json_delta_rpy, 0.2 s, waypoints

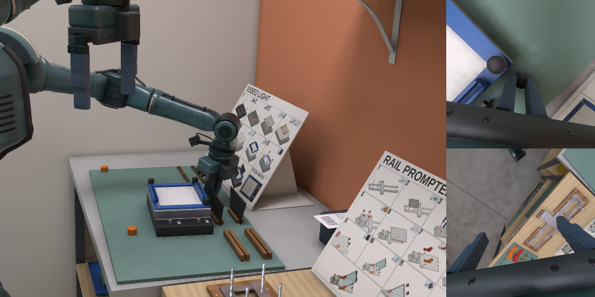R 333 -269 444, 0 0 -100, 43 90 0, 110. L 528 432 31, -16 19 -97, 74 67 1, 15. Base. Camera 431 -1147 620, 8 96 -28, 100 -7 4

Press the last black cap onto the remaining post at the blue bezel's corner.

{"right": {"position": {"x": -0.2, "y": -0.1, "z": 0.1}}, "left": {"position": {"x": 8.4, "y": -9.9, "z": 35.0}, "rotation": {"roll": 0.0, "pitch": 0.0, "yaw": 0.1}, "grip": 0.00}, "base": {"forward": -0.1, "left": 0.1, "turn_left": 0.0}}
